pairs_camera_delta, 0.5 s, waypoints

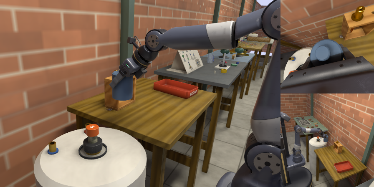R -77 -45 810, -61 57 56, 50 -27 82, 77. Base. Camera 402, 5 -94 -34

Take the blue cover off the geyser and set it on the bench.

position x=+0 y=+0 z=+0 grip=-10 | base forward=+10 left=-79 turn_left=-4.0
